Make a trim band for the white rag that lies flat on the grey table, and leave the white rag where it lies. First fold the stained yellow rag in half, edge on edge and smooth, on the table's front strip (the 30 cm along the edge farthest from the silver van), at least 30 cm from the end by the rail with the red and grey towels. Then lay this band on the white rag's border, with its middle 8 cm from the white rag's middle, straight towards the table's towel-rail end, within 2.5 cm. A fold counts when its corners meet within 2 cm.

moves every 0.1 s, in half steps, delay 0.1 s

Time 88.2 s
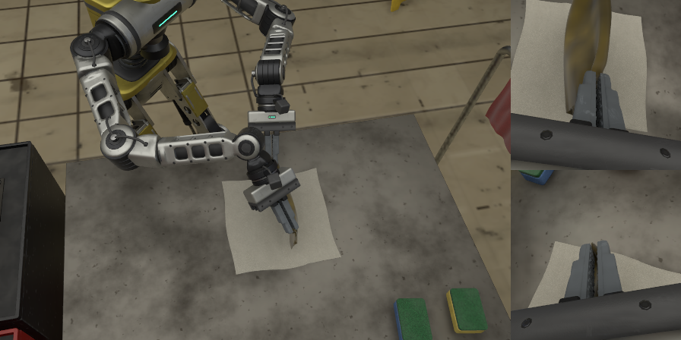C557 R524745367545566440420500440006e429724407 L514745410504567426400500494003e519729519

hold
hold
R492500499498498507500 L490500498497500508500
R482502497495498515500 L483500496496500517500
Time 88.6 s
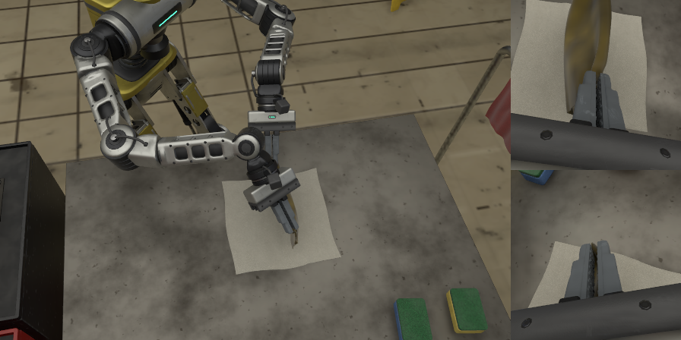C557 R524745367545566440420500440006e429724407 L514745410504567426400500494003e519729519

R482502497493498519500 L485502498496498522500
R486502496494498524500 L485502498496498525500
R490502498496500525500 L490504498496500525500
R494504500494500524500 L493504498494500524500
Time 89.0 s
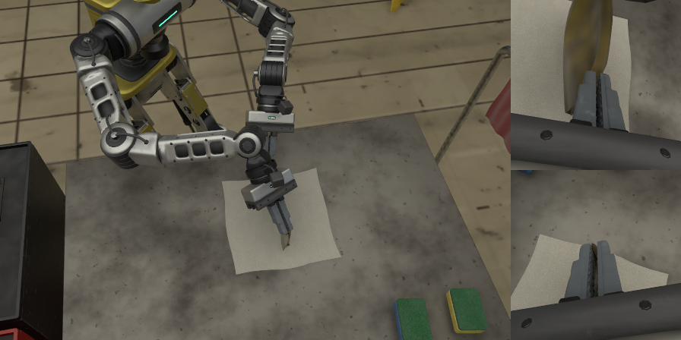C557 R520746366535570437423484439006e432722409 L510745409493564424402482494003e518733520

R497506500494500524500 L497506500494500524500
R500508500496502525500 L501508501496500525500
R513516502497504524500 L514516504496502522500
R527526506497504521500 L527524506495502518500
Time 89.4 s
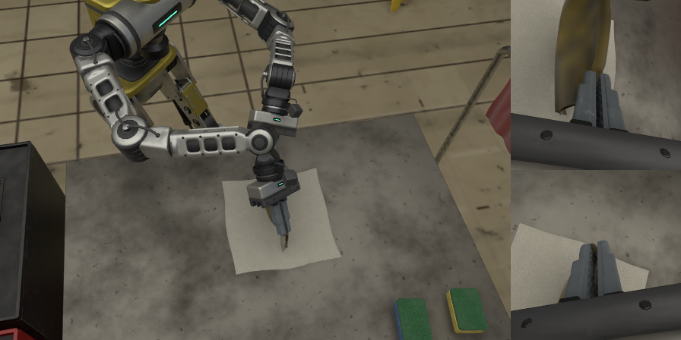C557 R520747366521573435427467440006e440719413 L510747409481559421407464495003e518738521

R542530508498500507500 L542532508498500507500
R549530510499498493500 L550532509502500496500
R548528508500498484500 L548526508502500487500
R546524510501496480500 L545524508504498483500
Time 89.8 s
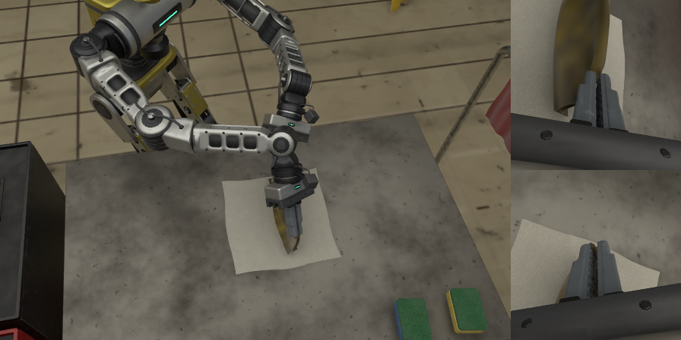C557 R528753367517573434428464441006e449721419 L518753411478557421409460496003e519741523

R545522511501494477500 L545524508505496479500
R542524508501494477500 L542524508505498479500
R545524508501496477500 L542524508504498480500
R543524510501496477500 L545526508504496480500
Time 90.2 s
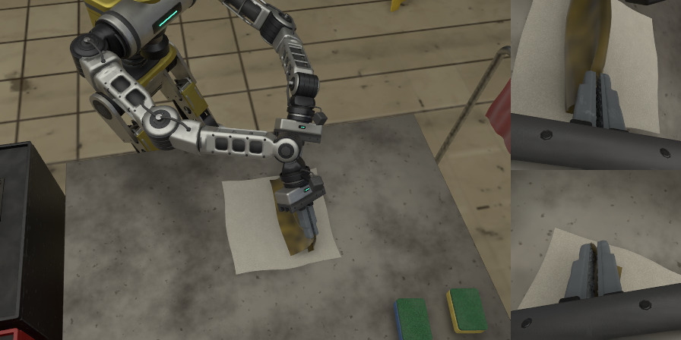C557 R539759369533569435425478438006e452725423 L529759413489563423403475493003e520740525

R541526509501496477500 L542526508504498480500
R538528506501496477500 L539528508504498480500
R536530508500496479500 L535532506505498482500
R532532506500496482500 L532534506502498485500
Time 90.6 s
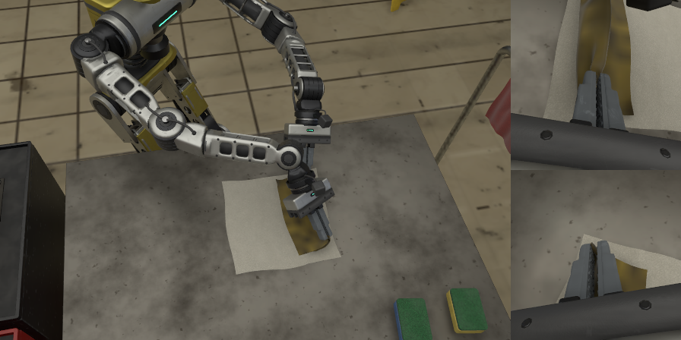C557 R548765372546563437424491436006e454730425 L538765415500566425401490491003e521740526

R528534504500498484500 L525534504502498487500
R524532506499498487512 L524534506503498489515
R515518505 L515518502
R508502503500500497514 L508504501500500497520
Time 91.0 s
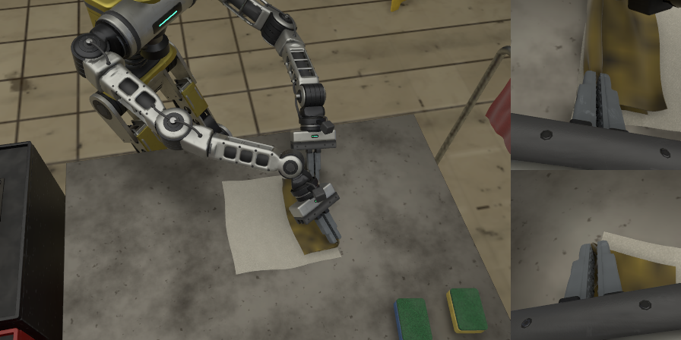C557 R554772373553558438424499435016e456734428 L543772416507567426401499490010e521742526

R507492505 L508492501
R505488506 L508486501
R505484506 L508484501
R507486507 L508488501
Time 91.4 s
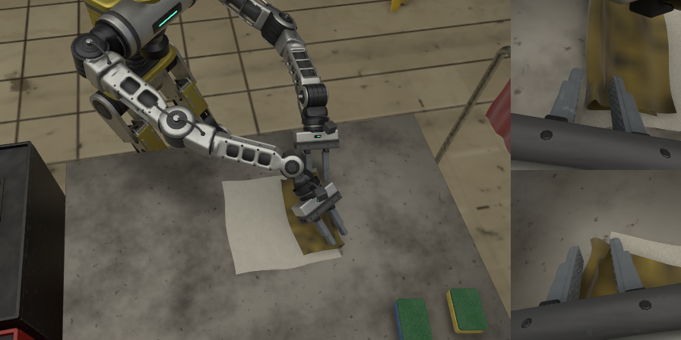C557 R555771374554557438424500435030e458733430 L546771416508567426401500490030e521740526

R509500508 L513500502
R511512509500500500503 L514512501500500500503
R511518509 L513520502
R505520506 L510520502
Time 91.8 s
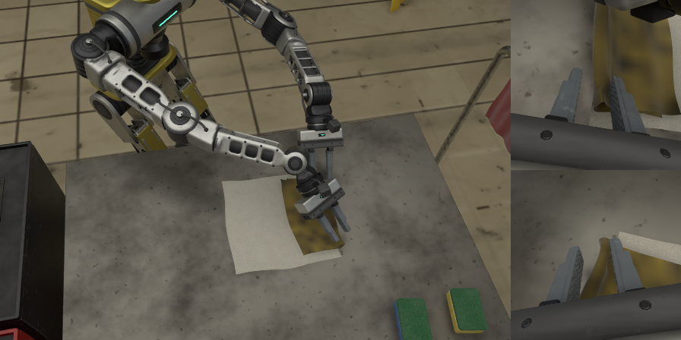C557 R557771376554557438424500434033e461733434 L548771416508567426401500490033e520740525

R503512503
hold
L500500500
R500500500
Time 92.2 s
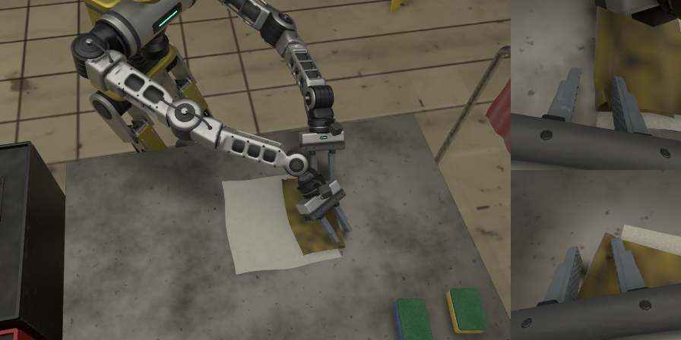C557 R558773376554557438424500434033e461733435 L549773417508567426401500490033e520741525

hold
hold
R497480503500500500504 L501476504500500500505
R495458507500500500512 L501454510500500500508
R488440513 L492454512
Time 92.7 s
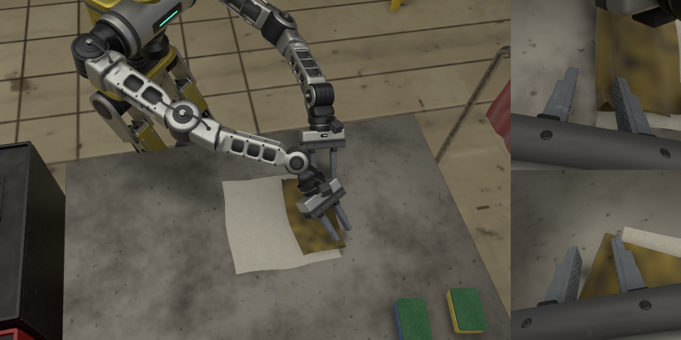C557 R558770377554557438424500434045e460733434 L550770417508567426401500490041e521740525

R482434522501500501511 L479470513
R471430531504500504500 L461480513499498501500e513512523
R465428545508500506510 L443486514497496500503
R457432554509500508500 L423492510497494500500
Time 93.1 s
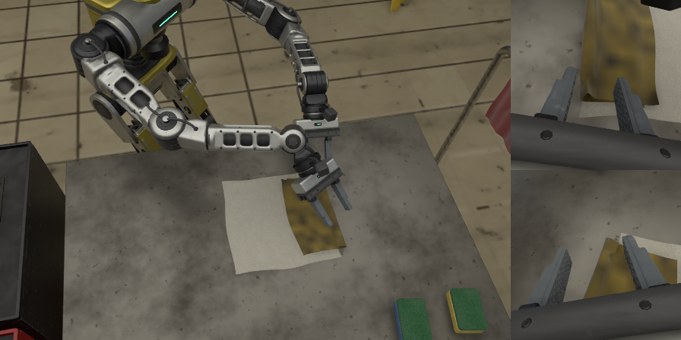C557 R552753384552560440424500434066e451726422 L541763421509566425401500488044e525741531

R451444557512500511504 L413496508497494500500
R457460548511500509500 L423500504497496500500
R471476537508500506500 L443500502497498500500
R486490520 L467500499
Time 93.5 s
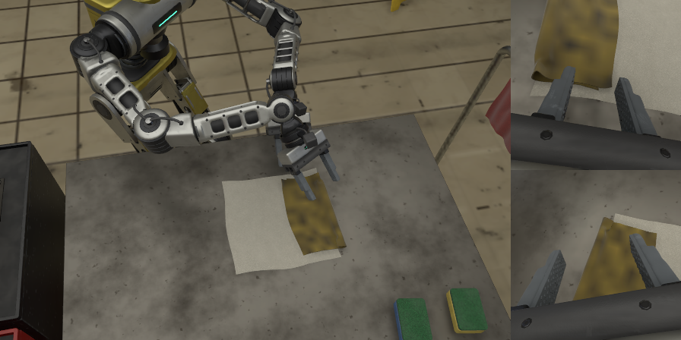C557 R543744394549566444425500434070e447723418 L526763422512564424401501485044e525743533

R494498505503500503500
hold
hold
R512522487496506496492 L527500497501508499500
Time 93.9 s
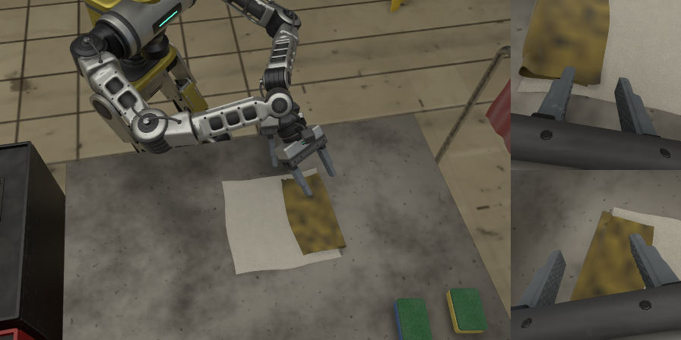C557 R542743395548568445425500434070e446722417 L523763422512564424401500485044e525744533

R526548472492512491481 L558502494504516499500
R535566461489514488500 L581502492504522499500
R535570458487514485493 L585502494503524497500
R531562462488514487500e528518529 L577500493502522496500
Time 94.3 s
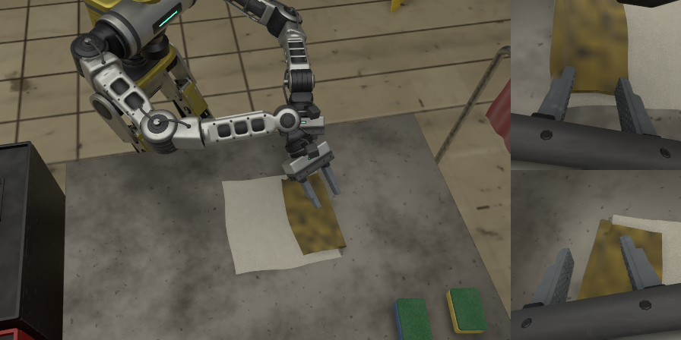C557 R549756387547560435418502442044e451728422 L539763420501566425400502500044e525740531

R524548470491510490500e528500526 L560502495502518496500
R514522482495506494500e515494516 L533500498500510497500
hold
L500500500
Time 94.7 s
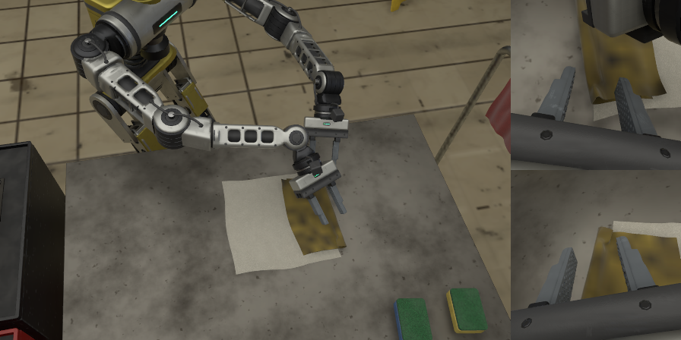C557 R552763383547555430416503446044e455728426 L547763419496567425400503509044e523737527

R500500500
hold
R501504499500500500497 L500504497500500500497
R506514489 L499514487
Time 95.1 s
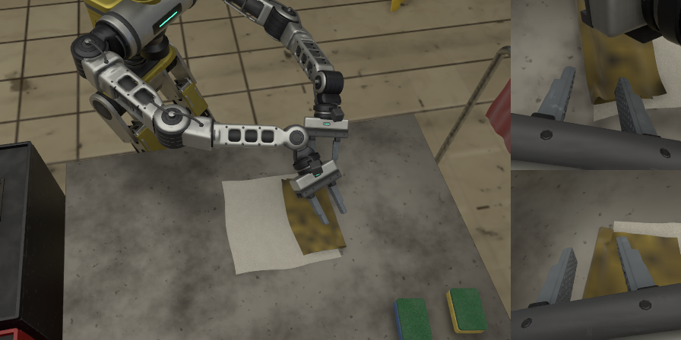C557 R552763383546555430416504446041e455728426 L547763419496567425400503508044e523737526

R512526481 L499526477
R512532484 L498530480
R508528491e510504518 L499528490
R504524496e505502512 L500524494
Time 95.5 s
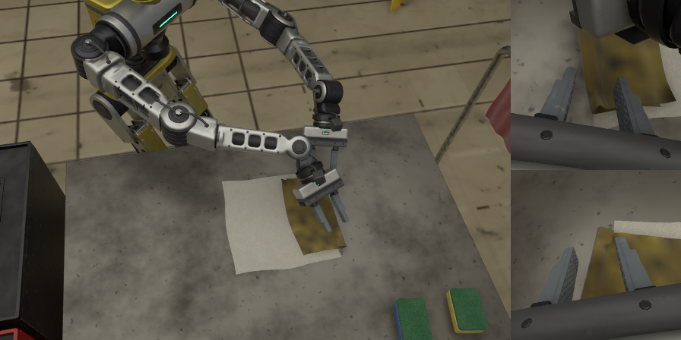C557 R554769380546555430416503446041e458730430 L547769416496567426400503508041e519738522

R501522499e502506509 L500524497
R500522500 L499522499
R500518500 L500518500
R500514500 L500512500
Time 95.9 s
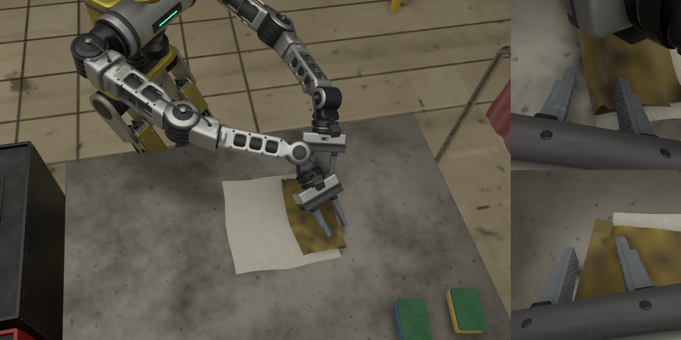C557 R555774380546555430416503447041e459732432 L547774415496566425400503508041e518739521

R501504499
hold
hold
R504502499501500499492 L503504500503500500495
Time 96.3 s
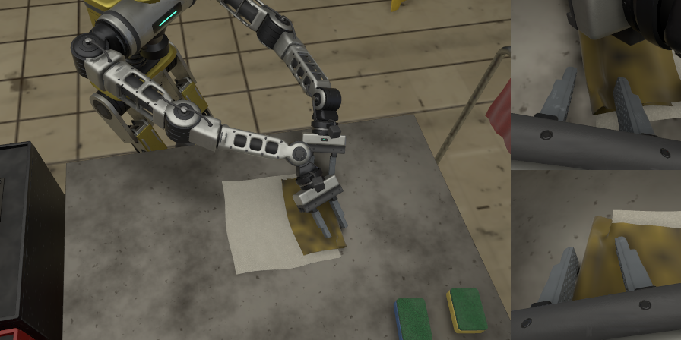C557 R555774380546554430416503446041e460732433 L547774415496566425400503508041e518739521

R506502498501500499485 L504504502503500500485
R503504497 L499504501
R497502497500500500492 L493502501500500500492
R493502495 L490502501
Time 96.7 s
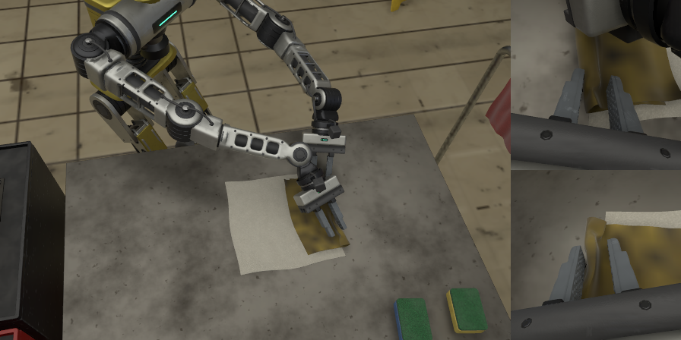C557 R555774379547554430416504446018e460732434 L547774415496567426400503509018e518739521

R491502492500500500492 L493502501500500500492
R492502494 L492502499
R493502493500500500495 L492502499501500499495
R495502494500500500495 L493502501501500499495
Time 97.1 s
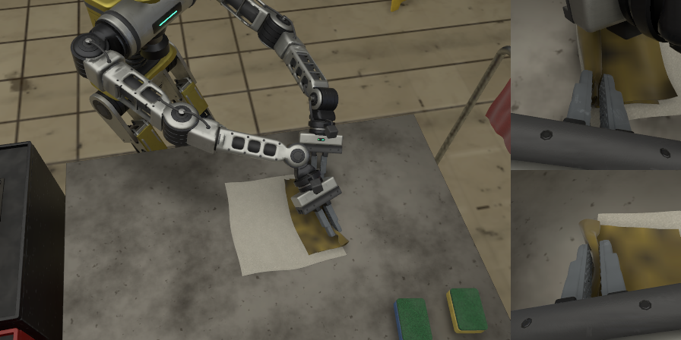C557 R554774378547554430416504446004e458732430 L545774415496567426400504508003e519740522

R495502494 L496502501
hold
R498500494 L499500501
hold
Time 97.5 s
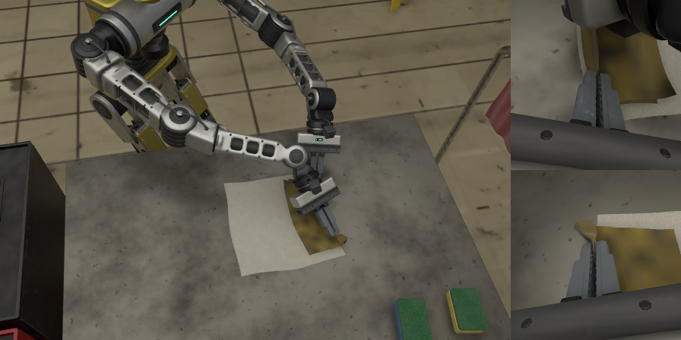C557 R553774378547554431416504446004e457732430 L544774415496567426400504508003e519741523

hold
L501500501
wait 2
R499488496499500501500 L500490500
R496476496 L499478501501498501500
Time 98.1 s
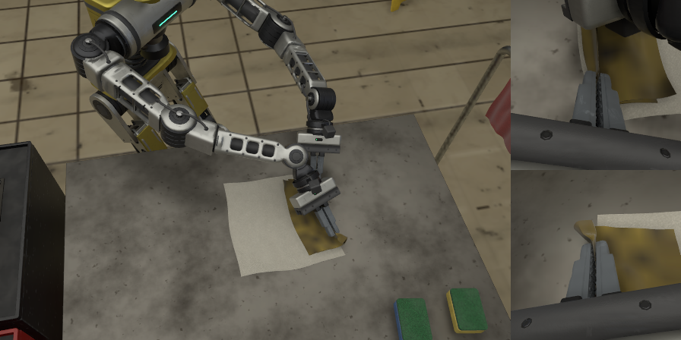C557 R553774378547554431416504446003e457732429 L544774415496567426400504508003e519741523

R496470496499500501500 L497472500
R497474497 L499476501
R500484497 L499488501
hold
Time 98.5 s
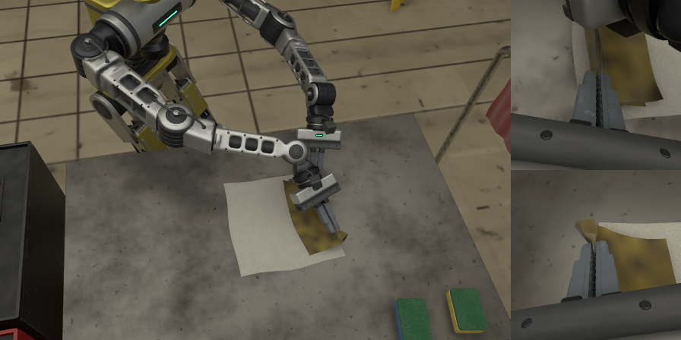C557 R552769378547555431416503446003e456730428 L543769415497567426400503507003e520738523

L500498500
hold
R499494496499500501500 L500496500500500503500
R495476497 L497478500
R490456495500498503500 L492456499500498503500
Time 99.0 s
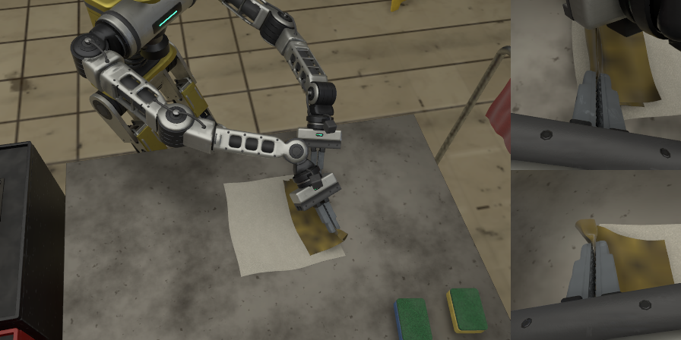C557 R552768378547555430416503446003e456729428 L543769415496567426400502507003e520738523

R482444495500498506500 L483444499
R472442493 L476444497501500501500
R461444489503502503500 L468446494501502501500
R451448487505504503500 L455452492501504501500
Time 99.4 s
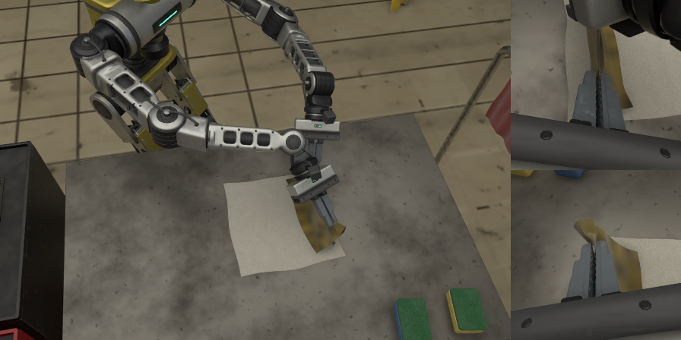C557 R549758377546556431417500445003e452724422 L540758415496567426400501506003e521733523

R441458485505504503500 L450462491501504501500
R437472484507504505500 L444472491503506500500
R434482483507504505500 L443484490
R436490485507506505500 L444492491501504499500
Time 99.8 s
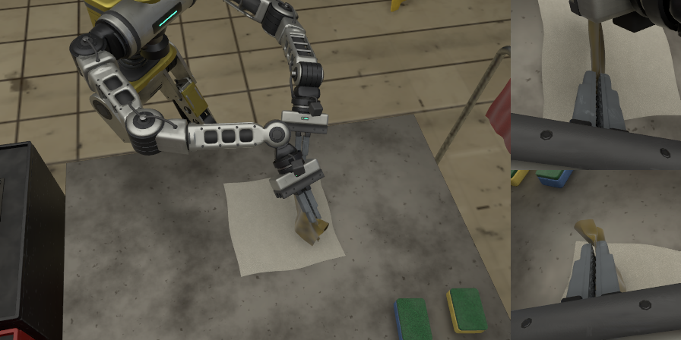C557 R535749374542561433415500447003e438718412 L527748412493568427401500510003e520729521

R441494485 L450496491500506500500
R454496487503504503500 L459498493
R474498491 L476500497501502501500e493508493
R490498495
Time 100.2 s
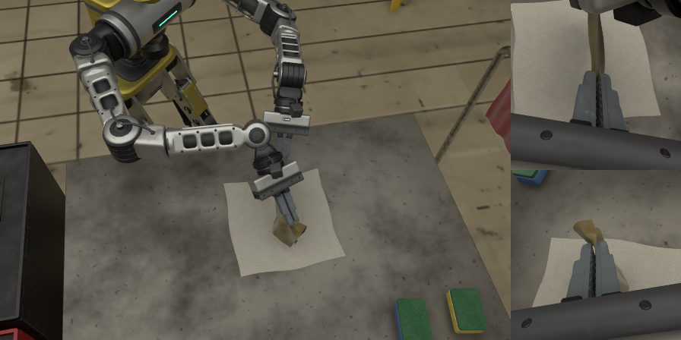C557 R524748372539564433413500450003e430718408 L518747410491568427401500513003e519730520

hold
hold
R500498497500500500500
hold
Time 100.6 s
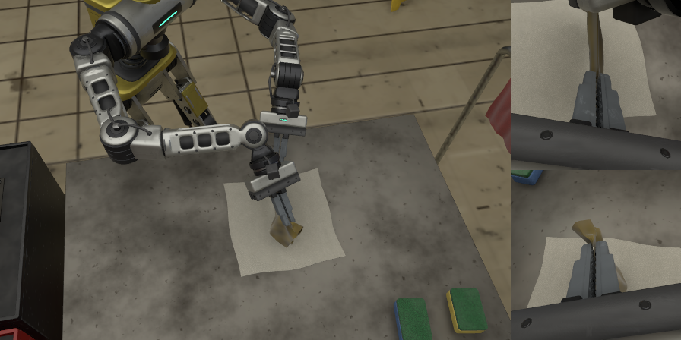C557 R523748372538564433413500450003e430718408 L517747410491568427401500513003e518730519

hold
hold
hold
hold
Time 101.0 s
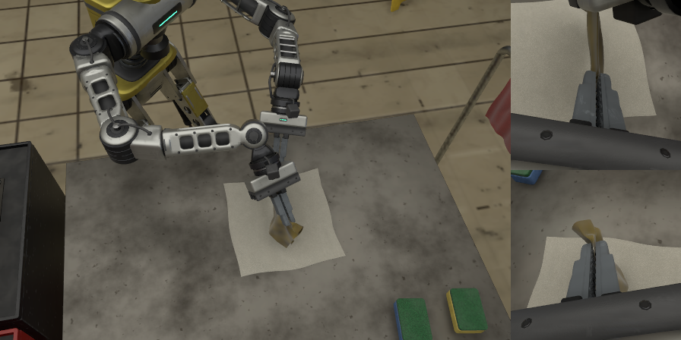C557 R523748372538564434413500450003e430718408 L517747410491568427401500513003e519730519

hold
hold
hold
hold
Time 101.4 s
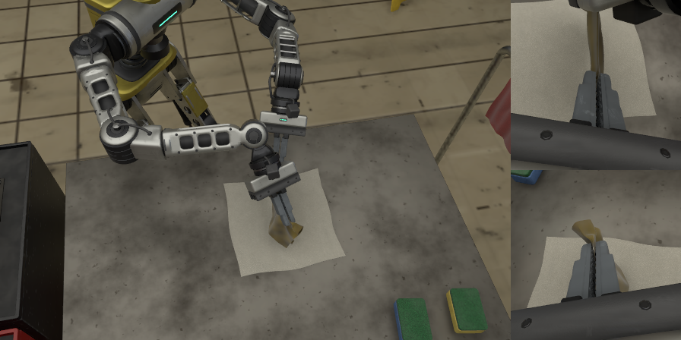C557 R523748372538564434413500450003e430718408 L517747410491568427401500513003e519730519

hold
hold
hold
hold
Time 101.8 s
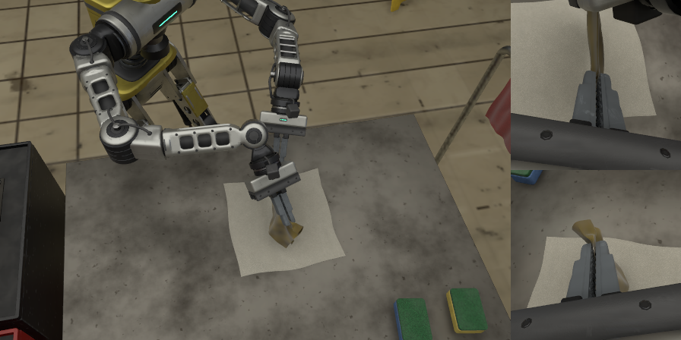C557 R523748372538564434413500450003e430718408 L517747410491568427401500513003e519730519

hold
hold
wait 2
R496498496499500508500 L497502500498500507500
R492500494498500515500 L494502500498500515500
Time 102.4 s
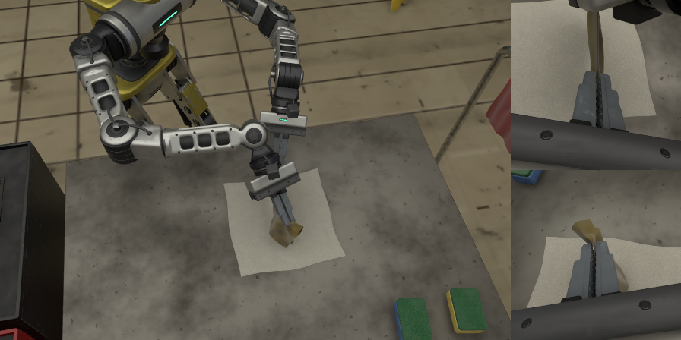C557 R523748372537565434413498450003e431717408 L517747410489567427401498513003e518731519

R493502495496500520500 L496504501497500521500
R495504497496502522500 L496506501496500522500
R497504497494500524500 L499508501496500522500
R501506499493500522500 L504510502497500524500
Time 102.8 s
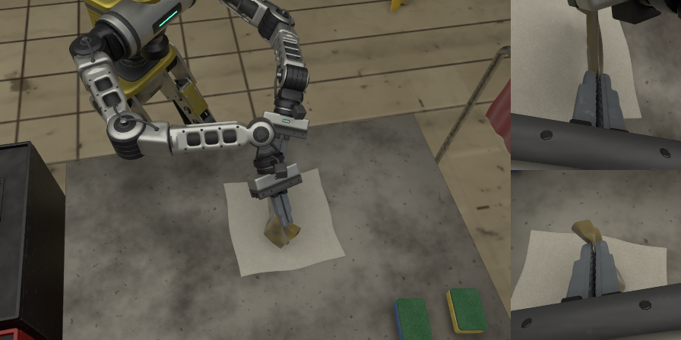C557 R521749372526568432415482450003e435716411 L516748410479563425402483513003e518734520

R510512499493500522500 L511514503496502522500
R521520503493500519500 L522522507496502520500
R534528505 L538530509498500513500
R542534505497498500500 L546536510500500503500
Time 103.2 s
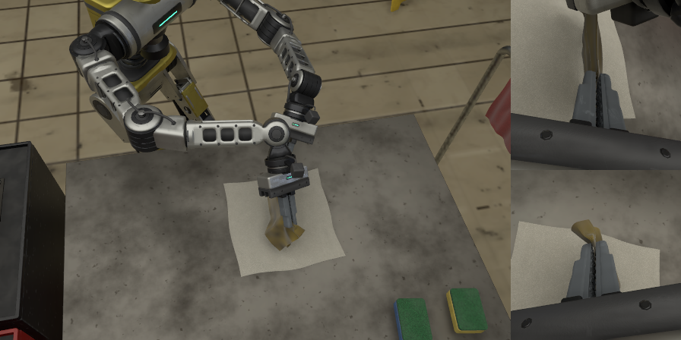C557 R526753373517569429418470451003e445717416 L520753411470557424406470514003e518738520

R546534507496498490500 L547536511502500493500
R544532507497498481500 L545534511504500486500
R541530507500498479500 L543534510504500480500
R537528505500500479500 L539532508504500480500
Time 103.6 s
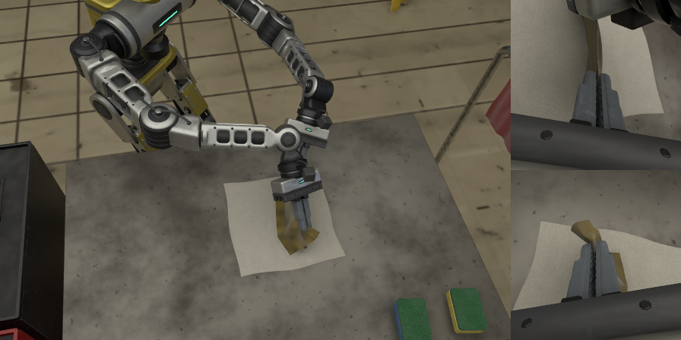C557 R535760374525566429416478450003e450722421 L529760412475561425403478514003e518738521

R532528506500500479500 L536532508504498480500
R530528503501498477500 L535532509504498480500
R528528504500498479500 L532532509505500482500
R528530504500500482500 L531534507504500483500
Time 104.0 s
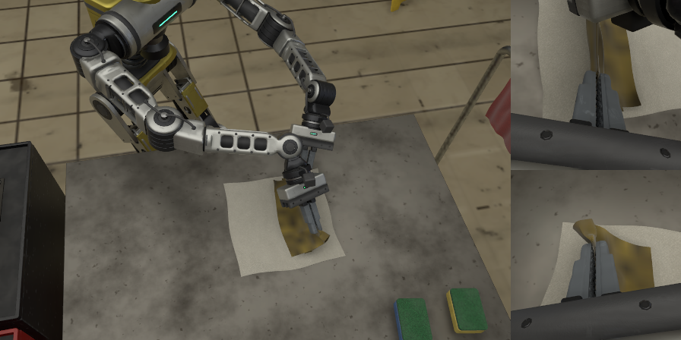C557 R541766375534562429414491450003e451725422 L536766414484565426401490513003e518738521

R527530503500500484500 L528532507502500485500
R524528503499500487515 L528532507503500489515
R515516502 L521520505502500493500
R508502503500500497518 L513504502500500497527
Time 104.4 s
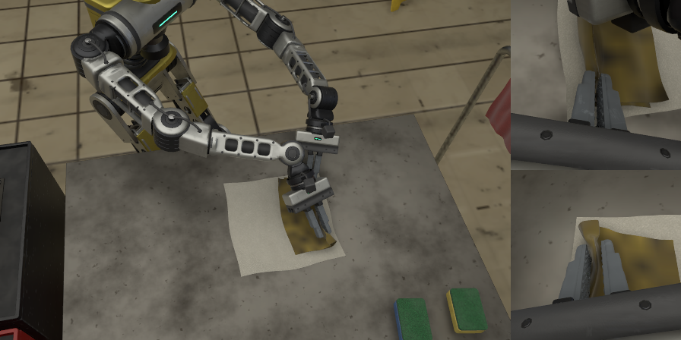C557 R547772376540558429413500451018e454730425 L541772415490568427401500513018e518739521

R507492507 L508494501
R507488505500500500504 L507488499500500500504
R505488503 L507488499
R505488503 L504488499
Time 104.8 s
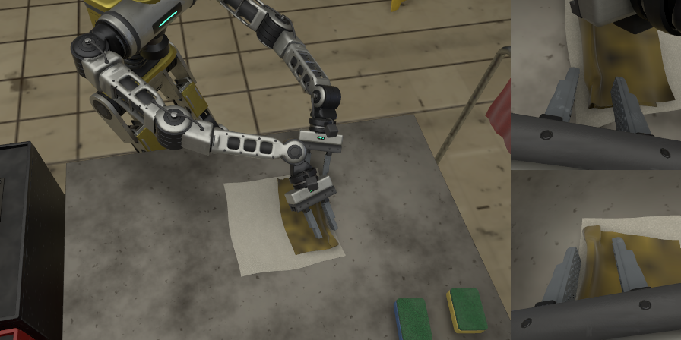C557 R548770377540557429413500450036e455729427 L543770415490568427401500513036e517737520

hold
hold
hold
R503504495499494499500 L503504500500496500500
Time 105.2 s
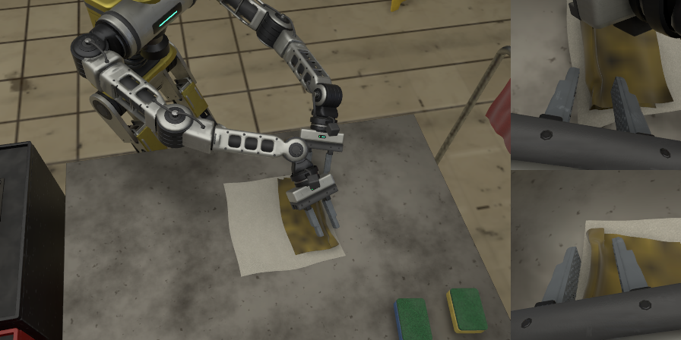C557 R549769377540557429413500451036e456729427 L543770415490568427401500513036e517736519

R508506488499488499500 L506506500500492500500
R511508485497488500500 L507508502500490500500
R513506488497488500500 L510508502500492500500
R516506494499490499500 L513506502500494500500
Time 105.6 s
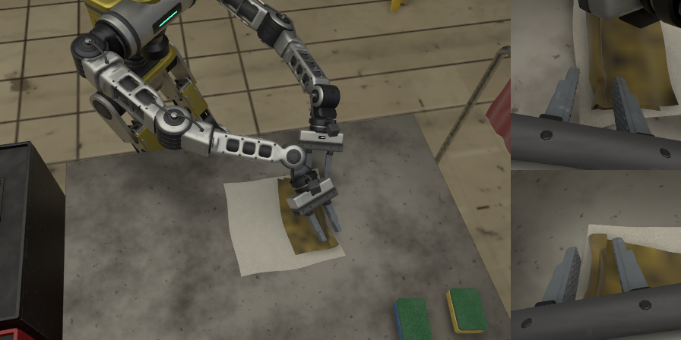C557 R551771375547556432418499443036e455730427 L545771415495568427400500507036e518738521

R516506497497492497500 L513504502500494500500
R518506500497492497500 L514504504500494500500
R520506501499492499500 L517504504500494500500
R520506504499492499500 L518504503
